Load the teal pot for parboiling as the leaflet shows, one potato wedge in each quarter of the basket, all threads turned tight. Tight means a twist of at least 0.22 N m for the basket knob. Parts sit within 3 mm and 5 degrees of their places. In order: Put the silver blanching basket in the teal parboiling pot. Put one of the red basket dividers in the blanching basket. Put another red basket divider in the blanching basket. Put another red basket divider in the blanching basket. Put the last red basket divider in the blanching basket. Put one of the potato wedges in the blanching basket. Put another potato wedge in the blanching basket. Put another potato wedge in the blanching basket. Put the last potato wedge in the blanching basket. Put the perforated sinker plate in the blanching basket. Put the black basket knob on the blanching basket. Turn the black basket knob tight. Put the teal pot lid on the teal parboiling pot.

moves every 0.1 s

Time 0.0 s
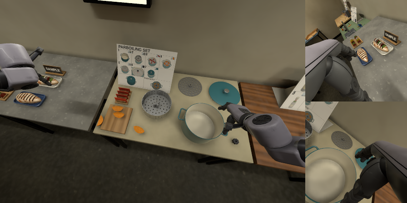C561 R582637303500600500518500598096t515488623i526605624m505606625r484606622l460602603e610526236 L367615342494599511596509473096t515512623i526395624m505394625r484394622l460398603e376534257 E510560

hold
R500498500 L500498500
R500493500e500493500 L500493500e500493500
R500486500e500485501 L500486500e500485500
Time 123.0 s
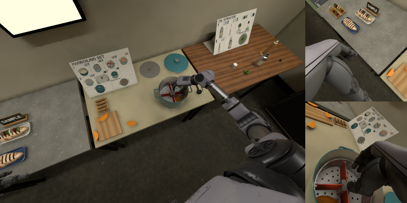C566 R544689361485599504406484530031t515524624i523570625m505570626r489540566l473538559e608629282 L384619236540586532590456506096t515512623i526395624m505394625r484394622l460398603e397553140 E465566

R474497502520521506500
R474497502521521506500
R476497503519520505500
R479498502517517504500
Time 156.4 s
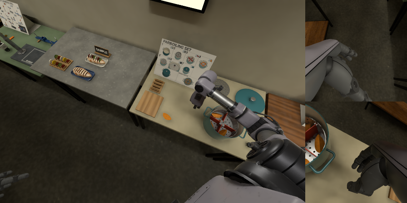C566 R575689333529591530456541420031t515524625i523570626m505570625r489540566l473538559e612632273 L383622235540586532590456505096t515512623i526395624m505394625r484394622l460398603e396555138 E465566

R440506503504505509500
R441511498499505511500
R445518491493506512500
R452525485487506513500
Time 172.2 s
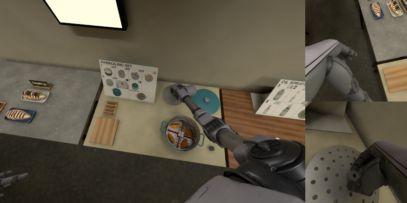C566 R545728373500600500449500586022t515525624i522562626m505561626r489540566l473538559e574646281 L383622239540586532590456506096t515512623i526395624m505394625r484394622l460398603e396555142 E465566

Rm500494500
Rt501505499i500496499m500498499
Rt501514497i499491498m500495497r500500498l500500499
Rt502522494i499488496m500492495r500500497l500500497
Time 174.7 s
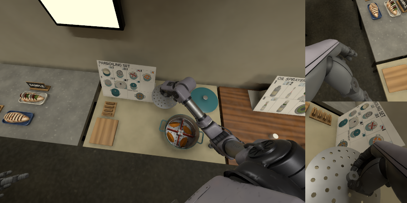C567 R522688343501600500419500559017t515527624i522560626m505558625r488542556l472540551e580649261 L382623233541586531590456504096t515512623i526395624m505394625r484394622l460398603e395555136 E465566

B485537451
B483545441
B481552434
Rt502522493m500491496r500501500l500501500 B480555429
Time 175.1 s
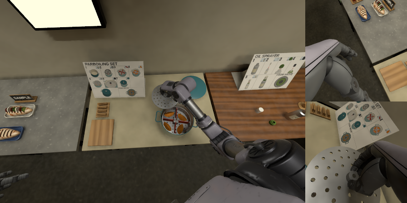C565 R525687346501600500420500560017t515527624i522560626m505558625r488542556l472540551e582648266 L383621238541586531590456503096t515512623i526395624m505394625r484394622l460398603e397554141 E465566

B480557427
B480556428
B481552433
B483545441
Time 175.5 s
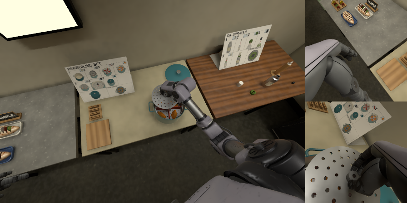C566 R522688343500600500420500560017t515527624i522560626m505559625r488543556l472540551e579649263 L380622235541586530590456504096t515512623i526395624m505394625r484394622l460398603e394555138 E465566

B487535453
B490526465
B494515480
hold
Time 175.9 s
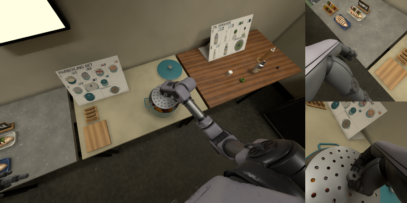C566 R524689348500600500419500558017t515527624i522560626m505559625r488543556l472540551e583650266 L385623237540586531590456505096t515512623i526395624m505394625r484394622l460398603e398556141 E465566

hold
hold
hold
hold
hold
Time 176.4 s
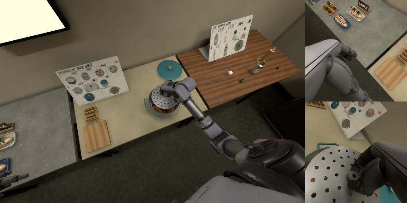C566 R524689348501600500418500558017t515527624i522560626m505559625r488543556l472540551e583650265 L385624237540586532590456505096t515512623i526395624m505394625r484394622l460398603e398556140 E465566

R499508498
R499517496
R499522496
R500522499
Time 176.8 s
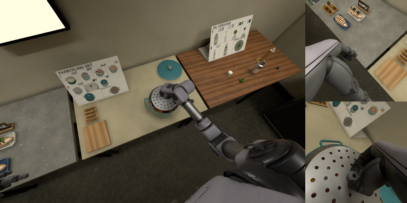C566 R524696347501600500418501558017t515527624i522560626m505559625r488543556l472540551e581651263 L385624237540586532590456505096t515512623i526395624m505394625r484394622l460398603e398556140 E465566

R500520500
R500517500
R500510500
hold
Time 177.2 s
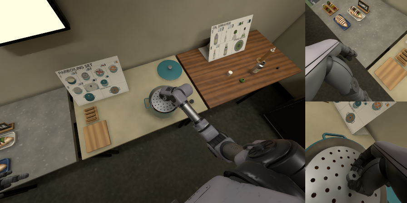C566 R524703347501600500418500558017t515527624i522560626m505559625r488543556l472540551e579652262 L385624237540586532590456505096t515512623i526395624m505394625r484394622l460398603e398556140 E465566

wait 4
R500499501
hold
hold
hold
R500500501500498500500i499486495m500492497
R500500501500495500500
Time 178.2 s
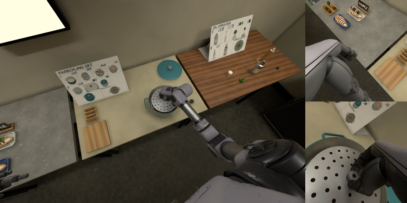C566 R524703347501600500418500557017t515527624i522560626m505559625r488543556l472540551e579652263 L385624237540586532590456505096t515512623i526395624m505394625r484394622l460398603e398556140 E465566

R500500501500495499500
R500501500
R499503499
R500504499
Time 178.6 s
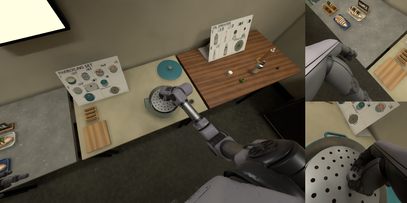C566 R524704347501600500415501553017t514527624i522560626m505559625r488543556l472540551e579652264 L385624237540586532590456505096t515512623i526395624m505394625r484394622l460398603e398557140 E465566

R500504500
R500504501
R500504501
R500504500
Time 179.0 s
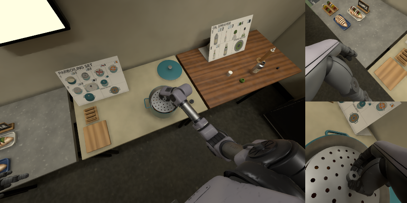C566 R524706348501600500415501553017t514527624i522560626m505559625r488543556l472540551e579652264 L385624237540586532590456505096t515512623i526395624m505394625r484394622l460398603e398557140 E465566

R500504500
R500504500
R500504500
R500504500
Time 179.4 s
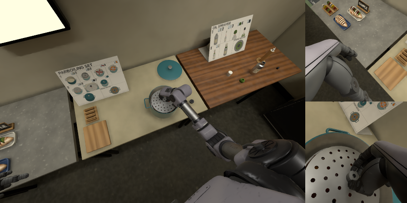C566 R524708348501600500415501553017t514527624i522560626m505559625r488543556l472540551e578652264 L385624237540586532590456505096t515512623i526395624m505394625r484394622l460398603e398556140 E465566

R500504500
R500504500
R500504500
R500504500
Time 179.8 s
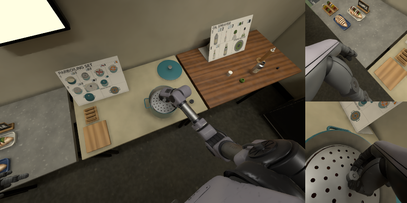C566 R524710347501600500415501553017t514527624i522560626m505559625r488543556l472540551e578652263 L385624237540586532590456505096t515512623i526395624m505394625r484394622l460398603e398556140 E465566

R500504501
R500504500
R500504500
R500503500
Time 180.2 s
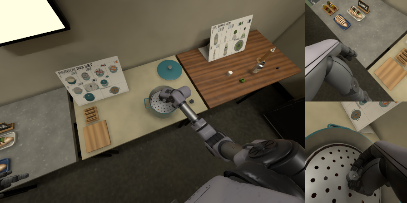C566 R524712347501600500415501553017t514527624i522560626m505559625r488543556l472540551e577652263 L385624237540586532590456505096t515512623i526395624m505394625r484394622l460398603e398556140 E465566

R500502501
R500502500
R500502500
hold
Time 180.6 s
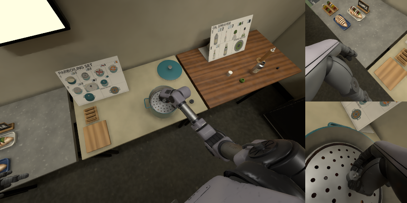C566 R524713348501600500415501553017t514527624i522560626m505559625r488543556l472540551e577652264 L385624237540586532590456505096t515512623i526395624m505394625r484394622l460398603e398556140 E465566

hold
R500500500
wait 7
Rt504521494
Rt502510498i499493498m500496499
R500501500t499500500i500501500m500500501
Rt499500500m500501500
Rt499500500i500501500
Ri500501500m500501499
Rt500499500i500501500m500502500
Rt501495499i501506499m500506499r500499501l500500501
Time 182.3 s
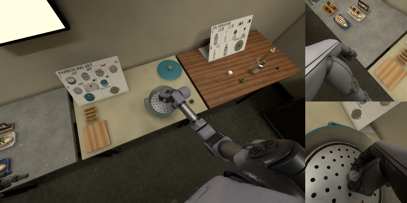C566 R524713348501600500415501553023t514525625i522563626m505561626r488543556l472540551e577652264 L385624237540586532590456505096t515512623i526395624m505394625r484394622l460398603e398557140 E465566

Rt501492499i501510499m500512499r500498505l500499504
Rt501491500i501512500m500513500r500497506l500499504
Rt500491500i501511500m500512500r500498506l500499504
Rt500495500r500499505l500499504
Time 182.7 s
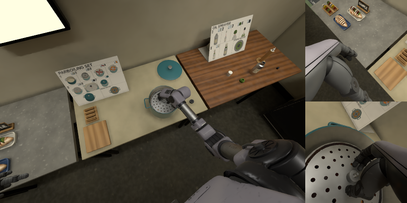C566 R524713348501600500415501553048t515514624i523577625m505577625r489540563l473539556e577652264 L385624237540586532590456505096t515512623i526395624m505394625r484394622l460398603e398557140 E465566

Rt500499500m500503500l500499503
Rt500502500r500500502l500499503
Rr500500501
Rl500499501
hold
R500491500
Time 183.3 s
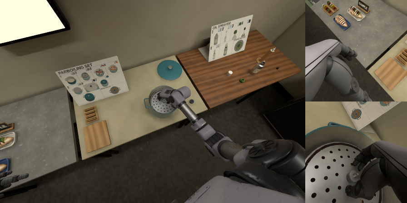C566 R524713348501600500415501553048t515515624i523579625m505578625r489540566l473538560e577652264 L385624237540586532590456505096t515512623i526395624m505394625r484394622l460398603e398557140 E465566

R500479500
R503467500501500500500
R506461500502501501500
R521465502505506502500
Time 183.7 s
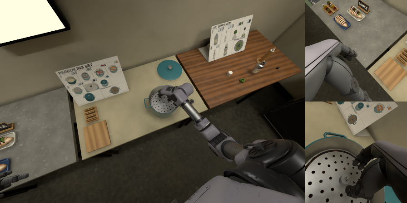C566 R525700348501600502416499554048t515515624i523579625m505578625r489540566l473537560e582651263 L385624237540586532590456505096t515512623i526395624m505394625r484394622l460398603e398557140 E465566

R540475503509513503500
R555486503511517504500
R560496504511519504500
R558507506507519503500
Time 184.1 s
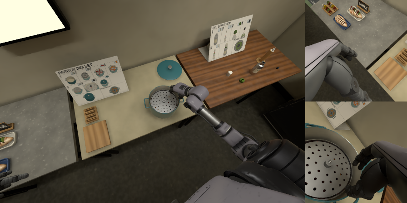C566 R545692350498599517431487571048t515515624i523579625m505578625r489540566l473537560e607643257 L385623237540586532590456505096t515512623i526395624m505394625r484394622l460398603e398557140 E465566

R556519506501518502500
R554528507495517501500
R550534507491516501500
R545537507490514500500
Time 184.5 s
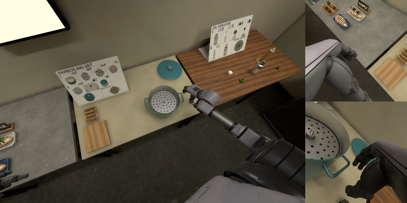C566 R568703352500599511451490586048t515515624i523579625m505578625r489540566l473537560e618635257 L385624237540586532590456505096t515512623i526395624m505394625r484394622l460398603e398557140 E465566

R541539506490513500500
R528533505493509500500
R513527502
R504518500499502499500
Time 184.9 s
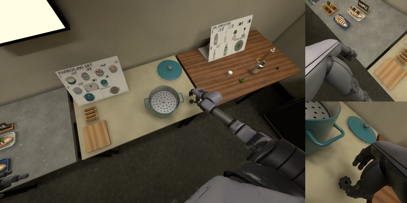C566 R581718354500600501463499593048t515515624i523579625m505578625r489540566l473537560e614637260 L385624237540586532590456505096t515512623i526395624m505394625r484394622l460398603e398557140 E465566

hold
hold
hold
hold
hold
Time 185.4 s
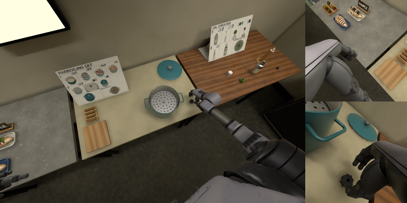C566 R581719354500600500464500593048t515515624i523579625m505578625r489540566l473537560e613638260 L385624237540586532590456505096t515512623i526395624m505394625r484394622l460398603e398556140 E465566

R501508501
R503515501
R502516500
R501514500
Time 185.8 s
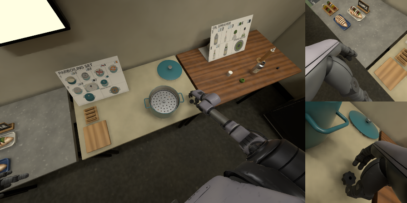C566 R582724354500600500464500593048t515515624i523579625m505578625r489540566l473537560e610640261 L385624237540586532590456505096t515512623i526395624m505394625r484394622l460398603e398557140 E465566

R500511500
R500509500
R500506500
R500502500
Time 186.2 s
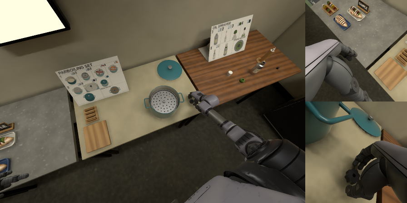C566 R582728354501600500464500593048t515515624i523579625m505578625r489540566l473537560e607642261 L385624237540586532590456505096t515512623i526395624m505394625r484394622l460398603e398556140 E465566

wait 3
Rt500502500i500499500m500499500
Rt500505500i500495500m500495500
hold
Rt500504500i500496500m500495500
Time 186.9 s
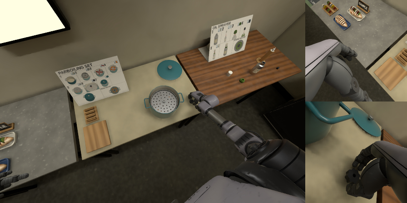C566 R582728354501600500464500593041t515519624i523575625m505574625r489540566l473537560e607642261 L385624237540586532590456505096t515512623i526395624m505394625r484394622l460398603e398557140 E465566

Rt500503500i500496500m500495500
Rt500503500i500496500m500495500
Rt500503500i500496500m500495500
Rt500503500i500496500m500495500
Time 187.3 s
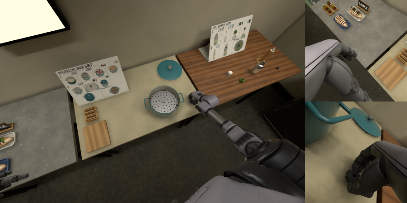C566 R582728354501600500464500593032t515522624i523570625m505569625r489540566l473537560e607642261 L385624237540586532590456505096t515512623i526395624m505394625r484394622l460398603e398557140 E465566

Rt500499500i500496500m500500501
Ri500501500m500499500
Rt501507499i500499500m500497499l500500499
Rt501513498i500496499m500494498r500500497l500500497
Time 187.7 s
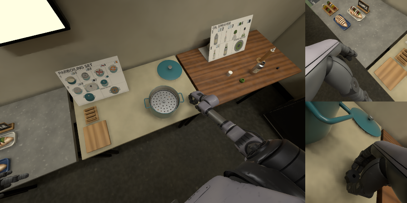C566 R582728354501600500464500593032t515522624i522569625m505567626r489540566l473537559e607642261 L385624237540586532590456505096t515512623i526395624m505394625r484394622l460398603e398557140 E465566

Rt501510498i500496499m500495498
Ri500495499r500500497l500500497
Rt500510498m500494498r500500497l500500498
Rl500500498
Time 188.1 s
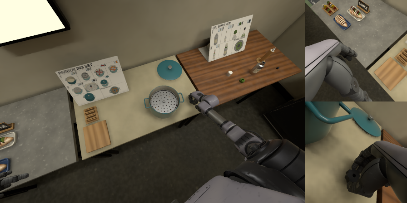C566 R582728354501600500464500593029t515524624i522569625m505567625r489540562l473537556e607642261 L385624237540586532590456505096t515512623i526395624m505394625r484394622l460398603e398557140 E465566

Rt500511498i500494499m500493498r500500497l500500498
R500498500t501511498r500501497l500501498
R500489500
R501477500r500501498l500501498
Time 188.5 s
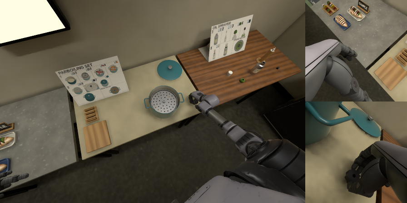C566 R582727354500600500464500593029t515523624i522568625m505566625r488541558l473538553e608641261 L385623237540586532590456505096t515512623i526395624m505394625r484394622l460398603e398557140 E465566

R501466501
R500458500t501513498r500501498l500501498
R500454500t501515497i500494498m500493497
R500454500t501516496i499493498m500492497r500501499l500501499
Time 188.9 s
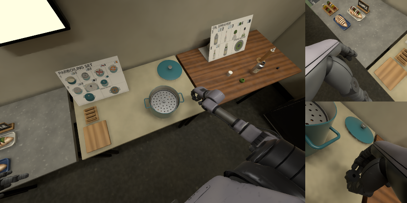C566 R582710354501600501464500593029t515524624i522568625m505566625r488542556l472539551e621632261 L385624237540586532590456505096t515512623i526395624m505394625r484394622l460398603e398557140 E465566

R499454501500499500500t501517496i499492498r500501500
R495455500501497500500l500501500
R483464499504489499500
R470476499507480499500
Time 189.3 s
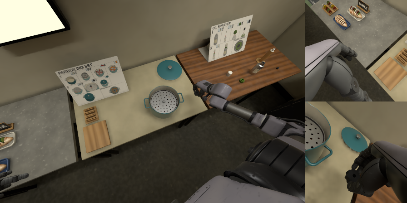C566 R579691354502600504457497590028t514524624i522568625m505566625r488543556l472540551e633617267 L385624237540586532590456505096t515512623i526395624m505394625r484394622l460398603e397557140 E465566

R461483498509474498500
R459488499510473498500
R460493499508473498500
R460495498506473498500
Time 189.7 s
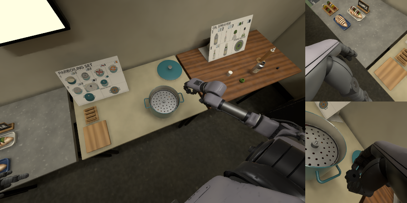C566 R562686354501598517426489566028t514524624i522568625m505566625r488543556l472540551e628623267 L385624237540586532590456505096t515512623i526395624m505394625r484394622l460398603e398556140 E465566

R459497497503472498500
R459500495500472497500
R459503494496472497500
R460506493493472496500
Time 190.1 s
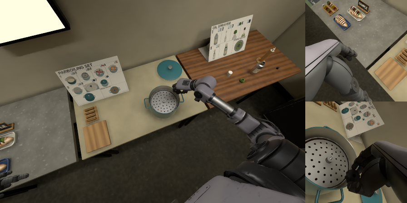C566 R544686352497598518405492530028t514524624i522568625m505566625r488543556l472540551e614634271 L385624237540586532590456505096t515512623i526395624m505394625r484394622l460398603e398556140 E465566

R461508493491473496500
R461511493490473496500
R466517494491477496500
R472524494493481496500
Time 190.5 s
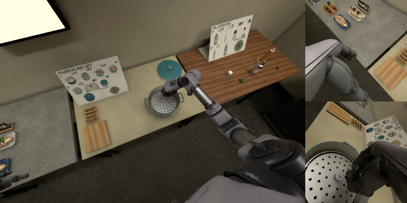C566 R528691349498600504400499493028t514524624i522568625m505566625r488543556l472540551e589644280 L385624237540586532590456505096t515512623i526395624m505394625r484394622l460398603e398556140 E465566

R484527495495489497500
R495524498
R501515500
hold
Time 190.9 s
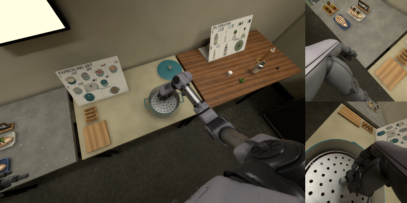C566 R524701347501600500401500483028t514524624i522568625m505566625r488543556l472540551e578646281 L385624237540586532590456505096t515512623i526395624m505394625r484394622l460398603e398556140 E465566

hold
hold
hold
Rt503517496
R500501500
